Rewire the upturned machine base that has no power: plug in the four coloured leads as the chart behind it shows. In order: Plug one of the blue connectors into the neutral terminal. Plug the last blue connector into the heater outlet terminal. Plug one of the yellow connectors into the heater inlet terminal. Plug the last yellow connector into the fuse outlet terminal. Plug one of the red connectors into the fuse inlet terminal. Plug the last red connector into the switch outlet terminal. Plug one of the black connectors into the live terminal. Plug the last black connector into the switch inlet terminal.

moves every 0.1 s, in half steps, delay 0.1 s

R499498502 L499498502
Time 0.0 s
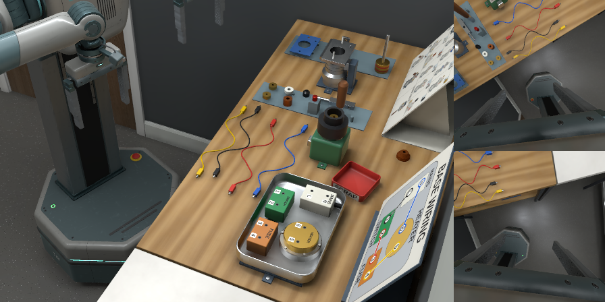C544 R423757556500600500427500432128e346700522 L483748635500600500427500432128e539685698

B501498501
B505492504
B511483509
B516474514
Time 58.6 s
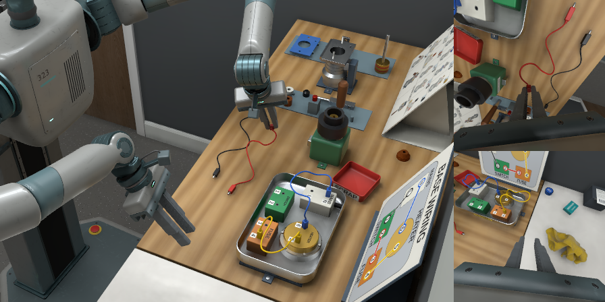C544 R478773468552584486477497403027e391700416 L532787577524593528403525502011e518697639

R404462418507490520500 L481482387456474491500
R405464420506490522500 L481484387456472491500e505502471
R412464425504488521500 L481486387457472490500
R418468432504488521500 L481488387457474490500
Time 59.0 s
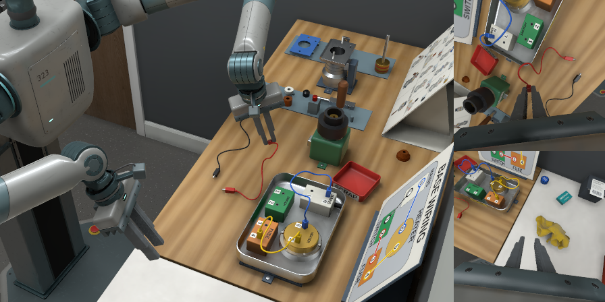C544 R462767454543590492484499401027e366699412 L529784558526596509406528481011e519697634

R434474444504488521500 L483490388457474490500
R452482461504490521500 L481494390455474490500
R473488479503492515500 L484494389455474490500e507522458
L481498390455474490500e506524449
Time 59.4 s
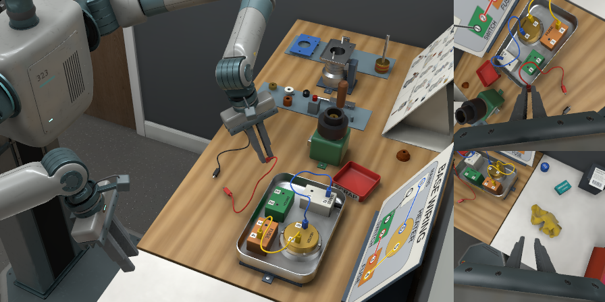C544 R451763445533594497491500400027e352701411 L526783539532594490412526460011e520699628

L484500389456474489500
L483504388457474490500
L487508389457474490500
R499498502 L489514393455474490500
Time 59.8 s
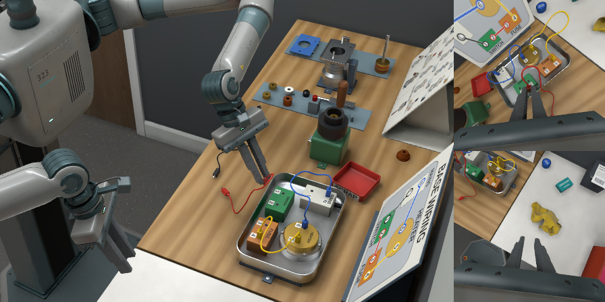C544 R451762444531595498492501400027e352701411 L524783520540588473421518441011e521703618

L493522404455474490500
L498528420456476489500e503576454
Re504494501 L504530445465480490500e498568466
L504526468470484492500e501556483
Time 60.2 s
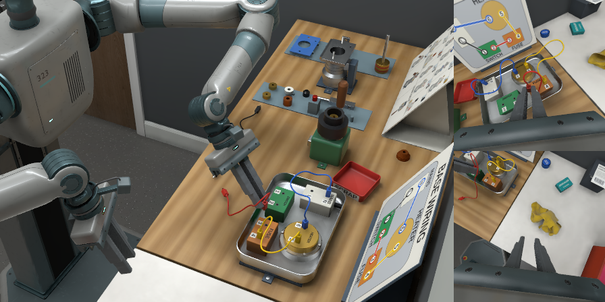C544 R451763444531595498492501400027e352701411 L523787504550577460432506427011e521714608

L503516487e501540496
L500508497e500526497
L500502500e500510497
L502500501498498499500e501506498
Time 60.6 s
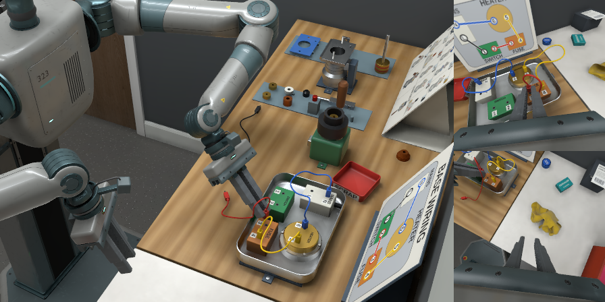C544 R451763444531595498492501400027e352700411 L524790501554571455436500423011e521721606

Le498504496
hold
L498498503500500500500
hold
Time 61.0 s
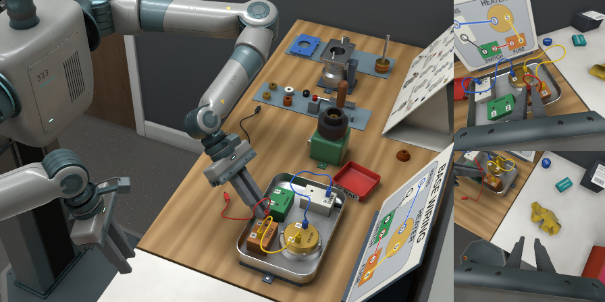C544 R451763444531595498492501400027e352700411 L524791501555571455436500423011e521722606

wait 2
L500498503
hold
R499498504 L502498504
R501498506 L502498507
hold
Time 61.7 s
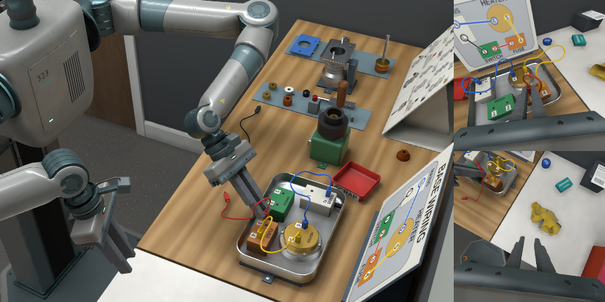C544 R451763444531595498492501400027e352700411 L524790501554571455436500423011e521722606

hold
hold
hold
L499508502
L500516500
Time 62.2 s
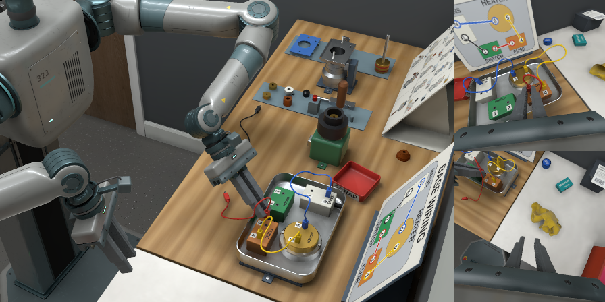C544 R451763444531595498492501400027e352700411 L524790501554571455436500423011e521722606

L500522500
L499522502
L499522502
L498524503
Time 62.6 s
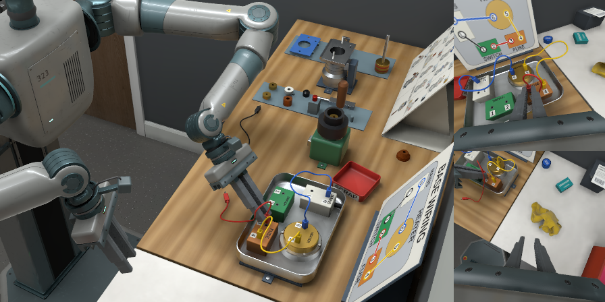C544 R451763444531595498492501400027e352700411 L524795501554571455436500423011e521725606

L498528503500500503500e500512497
L499538504504500505500
L499540504505500506500
R502500501 L499544504507500508500
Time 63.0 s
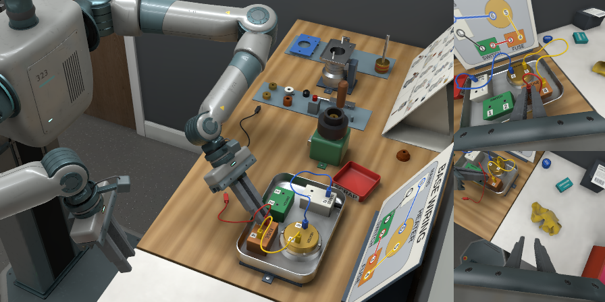C544 R450762445531595498492501400027e352700411 L524796501555570454436500423011e521726606

hold
hold
L499524504505500506500
L499512504505500504500
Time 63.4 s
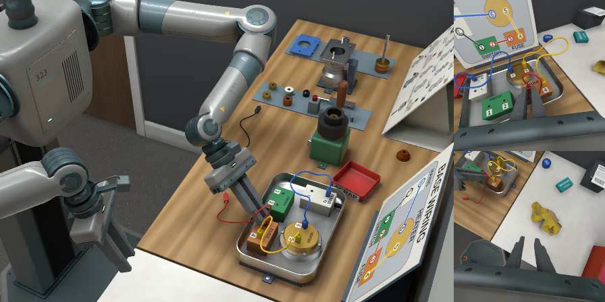C544 R450763445531595498492501400027e353700411 L524797501555570454436500423011e521727606

L499504504503500502500
L499496504502500501500
hold
L499494504
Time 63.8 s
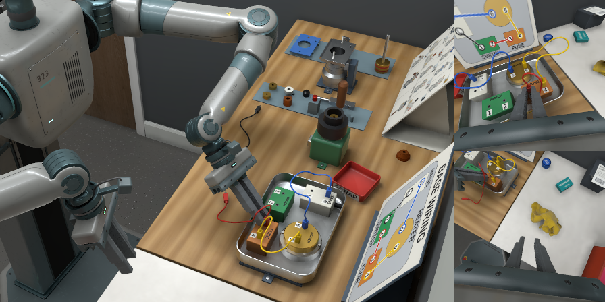C544 R451763444531595498492501400027e352700411 L524797501554571455436500423011e521727606

hold
hold
L499494504498500499516
hold
hold
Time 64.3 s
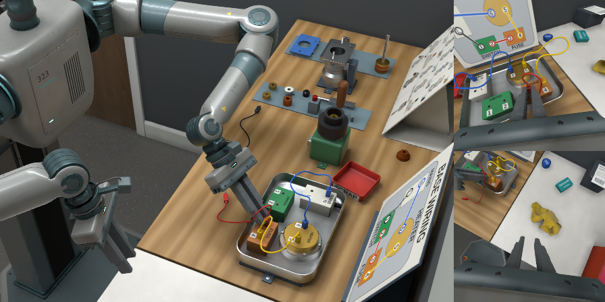C544 R451763444531595498492501400027e352700411 L524797501554571455436500423022e521727606

hold
L499498502503502500500
L492490507510506503500
L485478513521510509500
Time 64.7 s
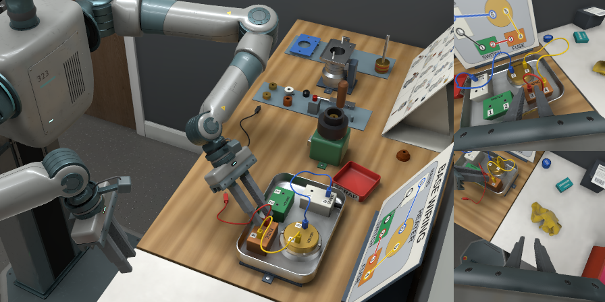C544 R451763445531595498492501400027e352700411 L524796501554571455436500423027e521726606

L478470519530514513500e497430485
L475468523538518516500e493420480
L473470525541520519500
L472472526543520520500
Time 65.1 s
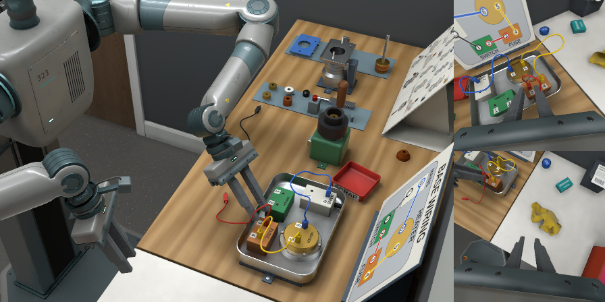C544 R451762445531595498492501400027e352700411 L522792503547580462431507428027e521717605

L471474525543520520500
L469476527543522520500
L468482528542522517500
L467486530542522517500
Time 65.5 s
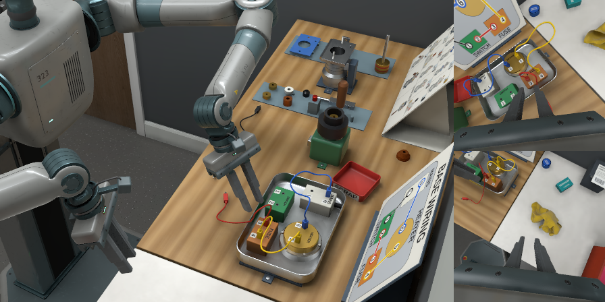C544 R451763444531595498492501400027e352700411 L517788507534591478422515440027e519707600

L466492532542520517500
L467496533544520519500
L467502533544520519500
L467506533544520519500
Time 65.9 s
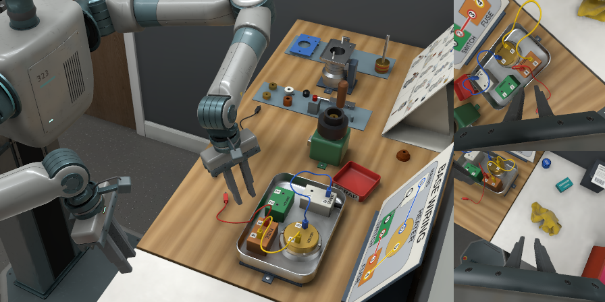C544 R451763444531595498492501400027e352700411 L512787512523597498413519454027e517703594

L468512531541520519500
L468514531541520519500
L470518530542520517500e477518435
L471520531542520517500
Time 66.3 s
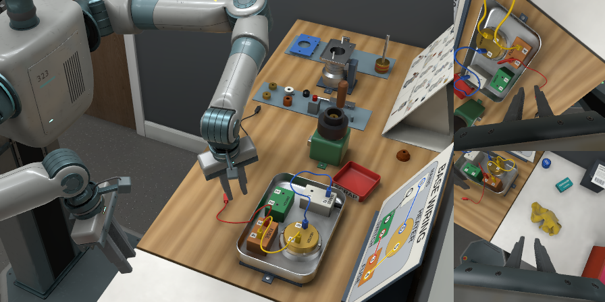C544 R451763444531595498492501400027e352700411 L507789516513597520407519470027e514704585

L472522529542522517500
L475524529542522517500
L478528529542522517500e468536427
L481530528544520519500e460528424
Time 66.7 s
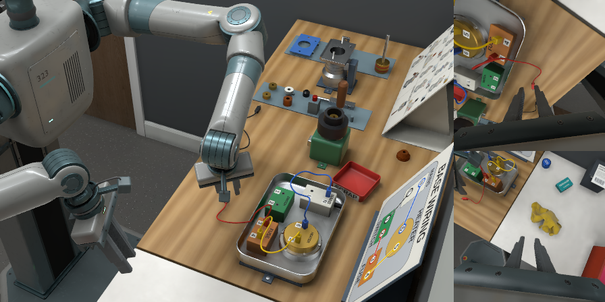C544 R451763444531595498492501400027e352700411 L502793521507589544402513488027e509710571

L485532526542520517500e454522419
L489532524541520516500e449524418
L493528520535518514500e456528433
L496522515524512511500e468532450
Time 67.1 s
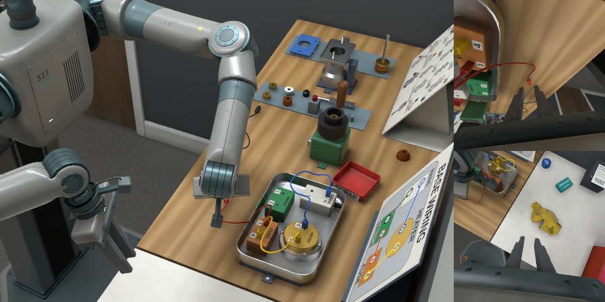C544 R451763444531595498492501400027e352700411 L499798525504578562400505500027e503712562

L498514509515508507500
L500508507
hold
hold
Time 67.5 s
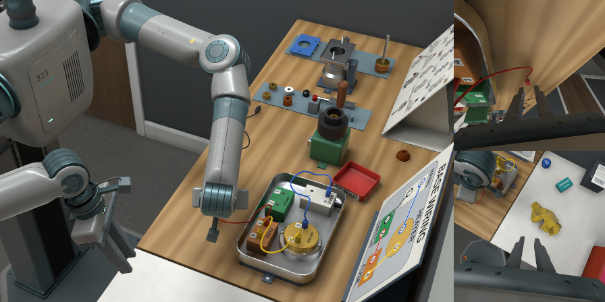C544 R451763444531595498492501400027e352700411 L499801526504571571400500506027e499716556

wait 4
L498498503
hold
hold
L501518521497504500500
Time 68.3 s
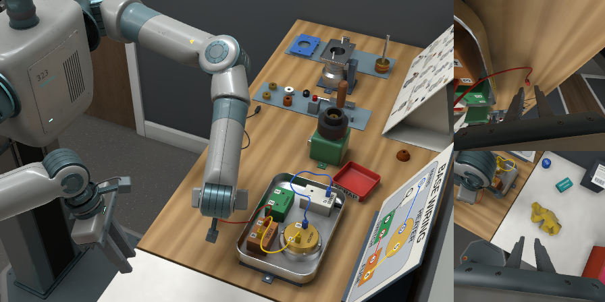C544 R451763444531595498492501400027e352700411 L499801527505570571400500506027e499716556

L505536536494510501500
L507550546492516501500
L506546538492516501500
L505530524493512500500
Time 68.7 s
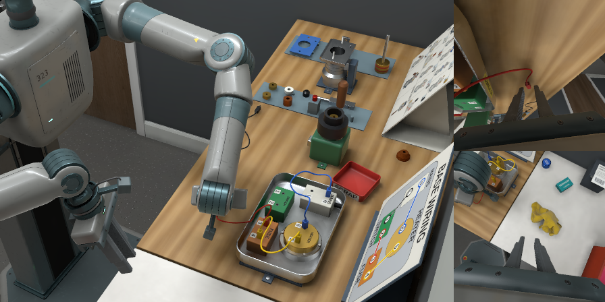C544 R451763445531595498492501400027e352700411 L500807532508573568401500512027e502717559

hold
hold
hold
hold
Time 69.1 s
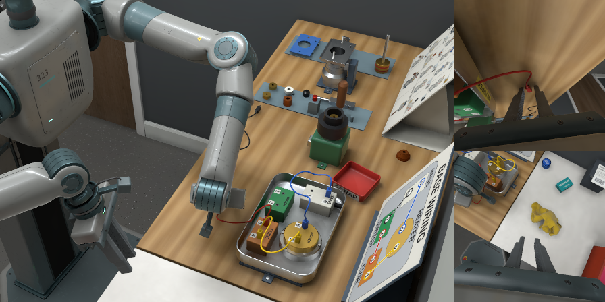C544 R451763444531595498492501400027e352700411 L500810533511574566401500516027e504718562

L499500504499500502473
hold
hold
hold
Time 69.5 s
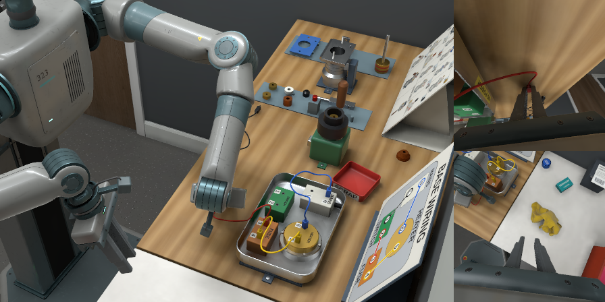C544 R451763444531595498492501400027e352700411 L500810533511574566401500516011e504718562

L499498502
hold
L500488503493500500500
L500472503483498499500
L503454502470496500500e529438558
L505442504460494502500e538428582
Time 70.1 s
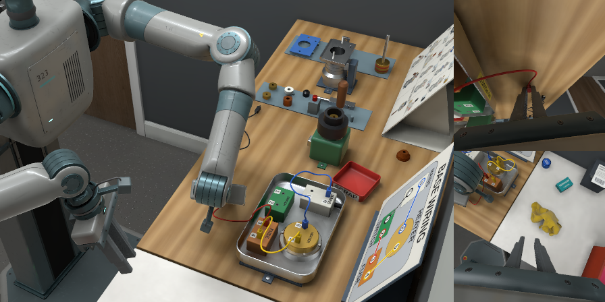C544 R451763444531595498492501400027e352700411 L500808533511578562401501516011e505716564

L510434503458494503500
L514432498455494503500
L521436496455494503500
L525440494453492502500
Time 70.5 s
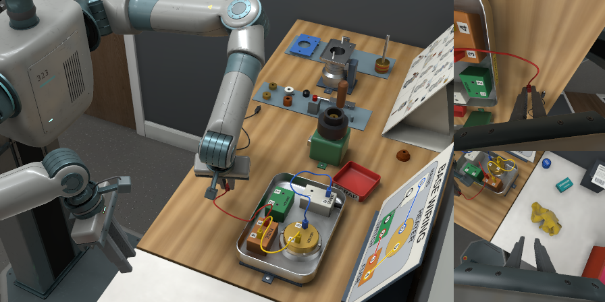C544 R451763445531595498492501400027e352700411 L503796533508592539401504512011e513701584

L532444492452492503500
L537448488453494502500
L541456486453494502500
L545464484453494502500
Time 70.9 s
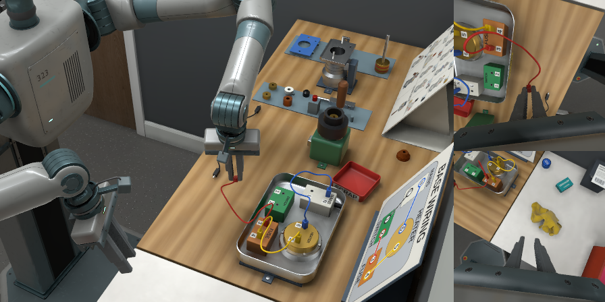C544 R451763445531595498492501400027e352700411 L508789531506598516400505507011e517697598

L548470484453494502500e515510605
L551476483453494502500e513522601
L552480482453494502500e510528599
L552486482453494502500e508538595
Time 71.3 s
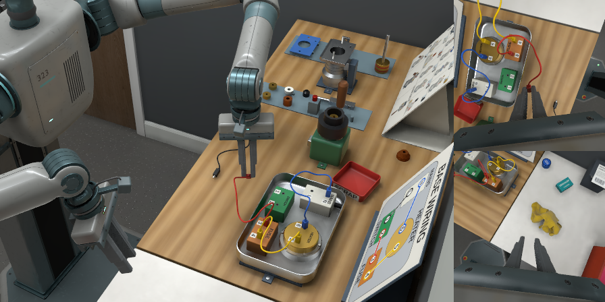C544 R451763445531595498492501400027e352700411 L516784528505599490400505502011e520698616

L553492480452494501500e506548590
L551498479452494501500e504554584
L548504477450494502500
L544510476452492503500
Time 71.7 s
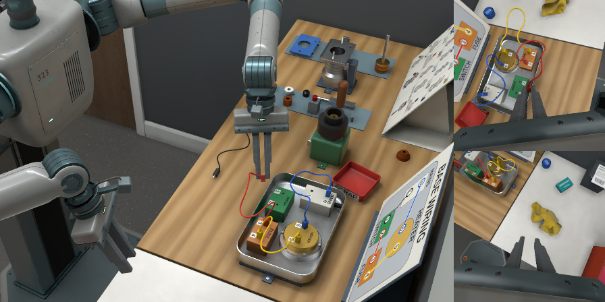C544 R451763445531595498492501400027e352700411 L525783524505593464400504498011e521705631

L539520475453492502500
L532528474452492501500
L523532480456494501500
L513530487462496501500
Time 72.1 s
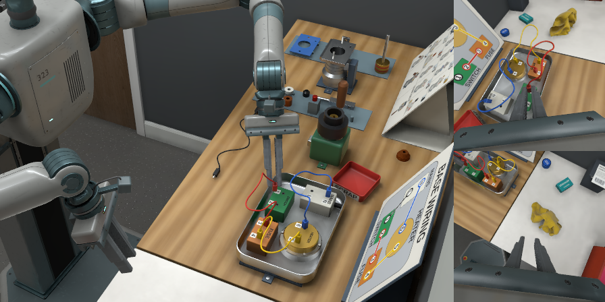C544 R451763445531595498492501400027e352700411 L531787520505580441400501493011e520716642

L506520492474496500500
L500512497486498499500
L498504499
hold
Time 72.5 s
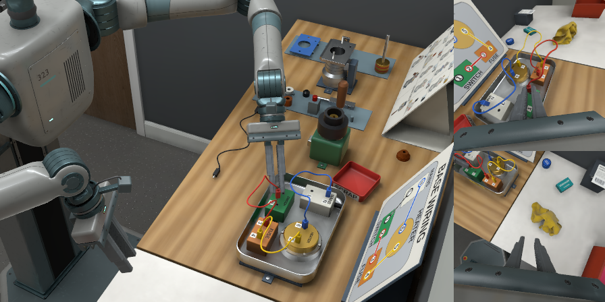C544 R451763445531595498492501400027e352700411 L533790518506571430400500491011e519725648

hold
hold
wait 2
L498508499493500500500
L498516496488500499500
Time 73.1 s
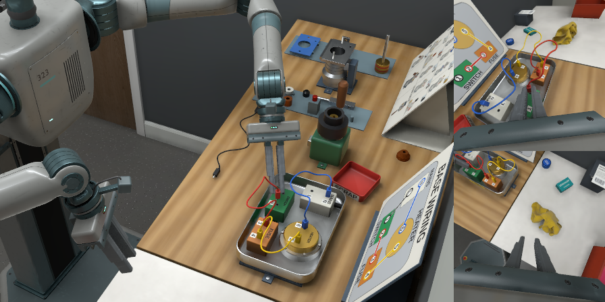C544 R451763445531595498492501400027e352700411 L533790518506571430400500491011e519726649

L498524499488500499500
L500522500e499516502
L499522502
L499522502500500500500
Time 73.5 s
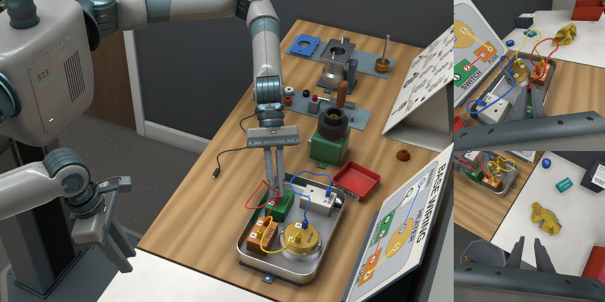C544 R451763445531595498492501400027e352700411 L533794518507567426400500491011e519730650

L496528502504500501500
L498540503507500500500
L498546503510500503500
L498550503
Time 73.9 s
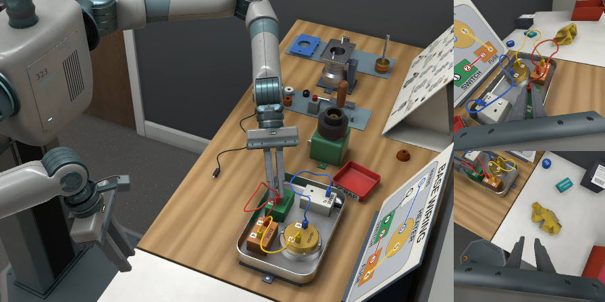C544 R450762445531595498492501400027e352700411 L533796518507566425400501491011e518730650

L497538500
hold
L497524500
L497512500506500502500
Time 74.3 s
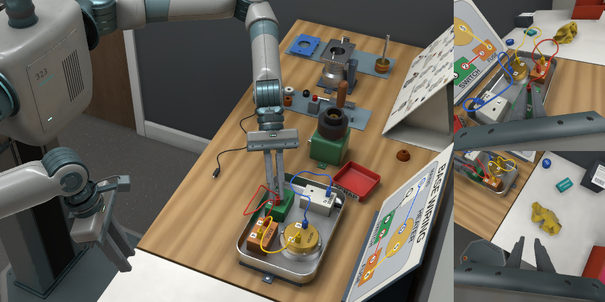C544 R451762445531595498492501400027e353700411 L533797518507566425400500491011e519731649

L497504500503500502500
L497496500500500500500
hold
L496494499
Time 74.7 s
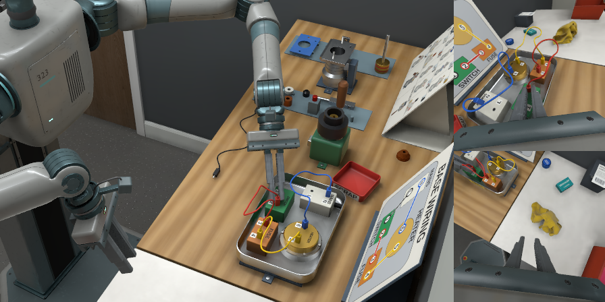C544 R451763445531595498492501400027e352700411 L533797518507567426400500491011e518731650

hold
hold
L496494499500500500516
hold
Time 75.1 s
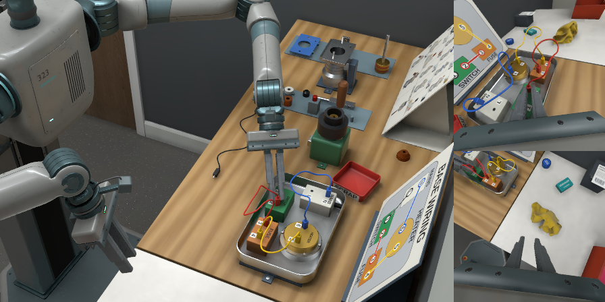C544 R451763445531595498492501400027e352700411 L533797518507567426400500491011e518731650

hold
L499500502
L499498504
L498488516511502499500
